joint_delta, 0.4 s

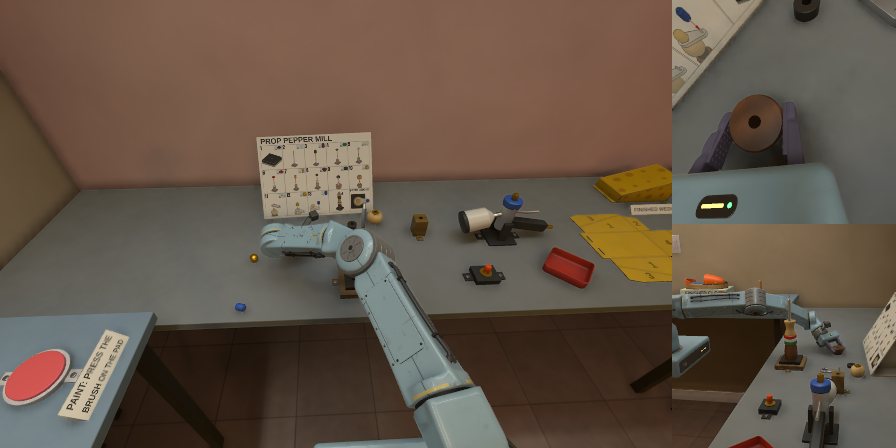R joints -10 85 49 54 93 -94 145, 772 216 24, 62 -55 -57, -66 -75 1, 54. Torso joints 571. Camera 24 181 739, 75 -3 -66, -5 -100 0

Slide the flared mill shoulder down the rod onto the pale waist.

R578377526702502495517491 T499
